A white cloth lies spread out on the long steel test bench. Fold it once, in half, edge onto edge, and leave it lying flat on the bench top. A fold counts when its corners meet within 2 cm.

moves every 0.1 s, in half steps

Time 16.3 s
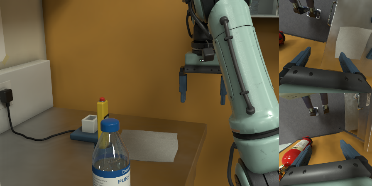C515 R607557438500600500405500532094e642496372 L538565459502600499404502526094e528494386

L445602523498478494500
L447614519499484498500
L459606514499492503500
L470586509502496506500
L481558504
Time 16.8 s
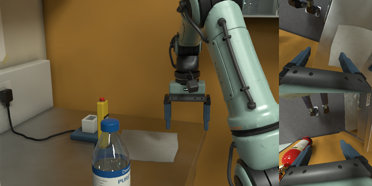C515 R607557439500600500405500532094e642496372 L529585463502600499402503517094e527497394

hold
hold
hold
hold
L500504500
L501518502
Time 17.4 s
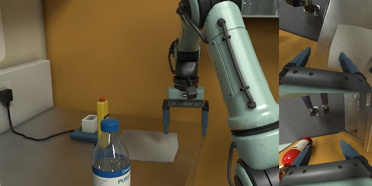C515 R607557438500600500405500532094e642496372 L528588463502600500402502517094e527497395

L501536502501500502500
L502550503
L501556502
L501550502
L500540500501500504500
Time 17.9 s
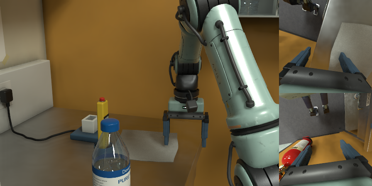C515 R607557438500600500405500532094e642496372 L529597463501600500402501517094e527499399

L507534495502500525500
L514530493506504544481
L523526487507508546500
L529520485508512536477
L528514484506512527500
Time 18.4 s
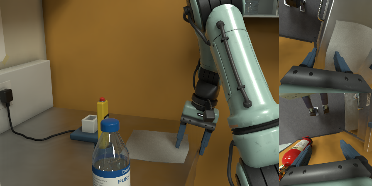C515 R607557438500600500405500532094e642496372 L532600462475597506405475521057e529499400

L522514483505512525480
L525512483506514530500
L520514484508512536488
L520512486509512542500
L518514490510510539493
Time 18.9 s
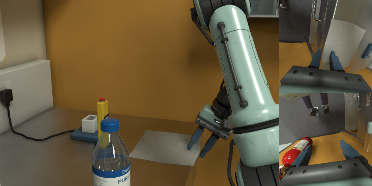C515 R607557438500600500405500532094e642496372 L535600459456589514415454526030e533499402

L511510495504506517500
L505508497497504488495
L501504497488502465500
L499504498485500452494
L499504498482500449500
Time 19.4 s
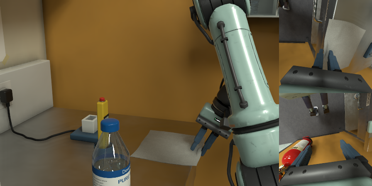C515 R607557438500600500405500532094e642496372 L537599459461591513413459529018e532498401

L500504500482500449497
L500504500482500449500
L500504500483500446496
L498504501483500446500
L498502501484500448493
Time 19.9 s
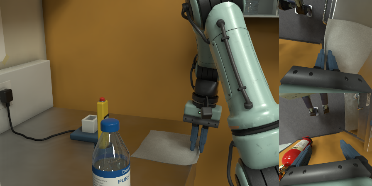C515 R607557438500600500405500532094e642496372 L536598459491600503406490532013e529497397

L494502502483500451494
L491500504485500452500
L491498504486500454500
L492498503487500456500
L497496502490500463495
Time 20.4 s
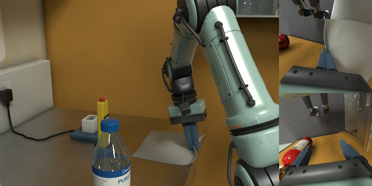C515 R607557438500600500405500532094e642496372 L535597459525597492408526531004e526500400

L497492502491500470500
L497488502492500474500
L492484503491500477500
L486478505493500476500
L478474507494500477500
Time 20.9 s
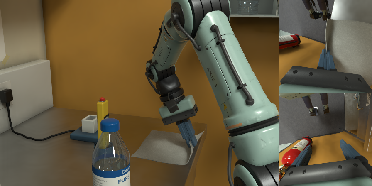C515 R607557439500600500405500532094e642496372 L534595459541590486414543529002e524503405

L463474513495500486500
L449478518499500498500
L439484520506500515500
L437492521510500529500
L436498519511500538500
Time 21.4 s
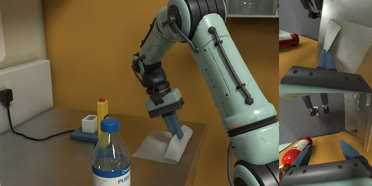C515 R607557439500600500405500532094e642496372 L523591463537592488413539529002e523505406

L437502521512500543500
L435502522515500543500
L435504522514500541500
L439508520514500539500
L440512519512500535500
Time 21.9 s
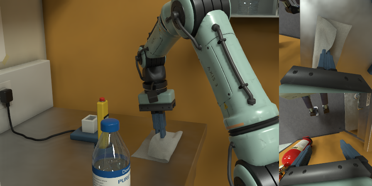C515 R607557438500600500405500532094e642496372 L511592467510599497406510531002e524503404

L451514517510500529500
L459514514509500523500
L475510510
L486506505503500508500
hold
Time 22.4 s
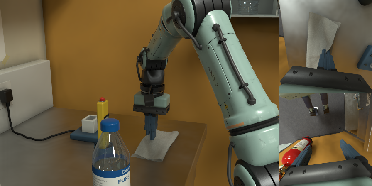C515 R607557438500600500405500532094e642496372 L504594469498600501405497531002e524503404

hold
hold
L495504503501502504500
L491508504502502506500
L487510506501502509500
L486510505503502508512
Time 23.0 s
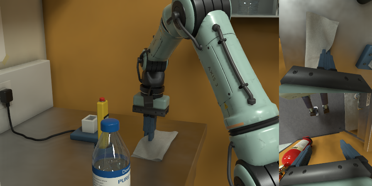C515 R607557438500600500405500532094e642496372 L503595470494600502406494532004e524503404

L491508504
L494508502501500504510
L491504504
L485502506500500500504
L472500509500500500500
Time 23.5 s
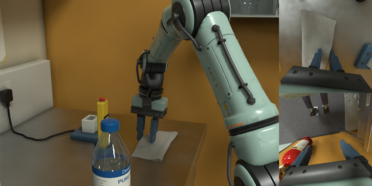C515 R607557438500600500405500532094e642496372 L501596471492600503406491533028e524503405

L462500511500500500507
L454498514
L451494517500500500509
L459470514501500502500
L477440509502500503522
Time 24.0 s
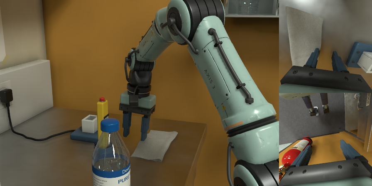C515 R607557439500600500405500532094e642496372 L492594474491600503406491533058e523506408

L514416495
L552404484500500500516
L581404474
L597406468498500497508
L600408466498500497500
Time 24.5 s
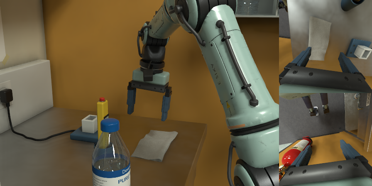C515 R607557439500600500405500532094e642496372 L504576470491600503406491533091e525500399

L597414465498500497503
L580428472498500497500
L561446480
L538468489
L518484495
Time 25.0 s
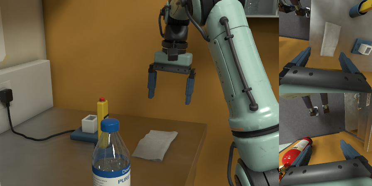C515 R607557438500600500405500532094e642496372 L517564465493600502406493533093e527495390

hold
hold
L500500500
hold
hold
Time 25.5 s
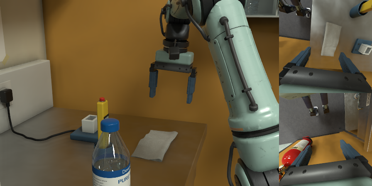C515 R607557438500600500405500532094e642496372 L518563465493600502406493533093e527495390

hold
hold
hold
hold
hold
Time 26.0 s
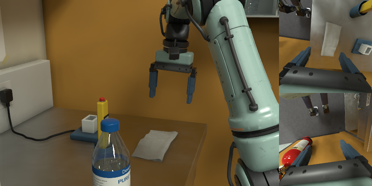C515 R607557438500600500405500532094e642496372 L518563465493600502406493533093e527495390

done
